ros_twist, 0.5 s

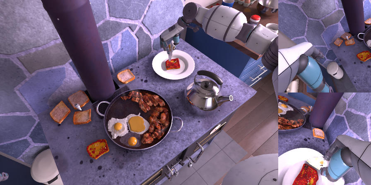R 890 -388 117, -1 1 -100, 51 86 1, 0, tips 20 38 152, 32 56 153, 7 56 152. L 515 481 334, 0 0 -100, -100 0 0, 119, tips 21 14 152, 30 -130 154, 6 -130 154. Base. Camera 268 185 839, 52 -28 -80, -56 -82 -7

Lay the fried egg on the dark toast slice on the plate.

right_twist: {linear: {x: -0.019, y: 0.011, z: -0.043}, angular: {x: 0.00, y: 0.00, z: 0.00}}
right_gripper: {position: 0.000}
right_thumb: {thumb_x: 0.000, thumb_y: 0.000, thumb_z: 0.000}
right_index: {index_x: 0.000, index_y: 0.000, index_z: 0.000}
right_middle: {middle_x: 0.000, middle_y: 0.000, middle_z: 0.000}
left_twist: {linear: {x: 0.000, y: 0.000, z: 0.000}, angular: {x: 0.00, y: 0.00, z: 0.00}}
left_gripper: {position: 0.119}
left_thumb: {thumb_x: 0.000, thumb_y: 0.000, thumb_z: 0.000}
left_index: {index_x: 0.000, index_y: 0.000, index_z: 0.000}
left_middle: {middle_x: 0.000, middle_y: 0.000, middle_z: 0.000}
cmd_vel: {linear: {x: 0.000, y: 0.000}, angular: {z: 0.000}}
